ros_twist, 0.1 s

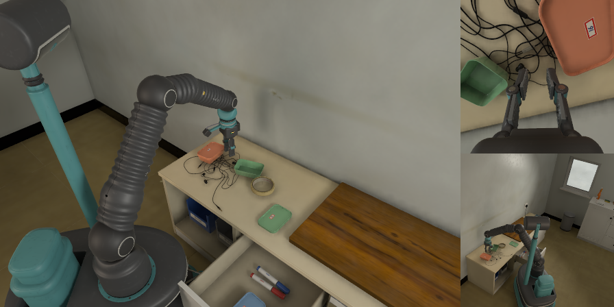R 401 504 452, 0 -1 -100, -44 90 0, 30. Camera 399 -596 1282, 0 79 -61, 100 -4 -4

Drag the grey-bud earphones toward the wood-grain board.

twist: {linear: {x: 0.002, y: -0.001, z: -0.054}, angular: {x: 0.00, y: 0.00, z: -0.28}}
gripper: {position: 0.016}
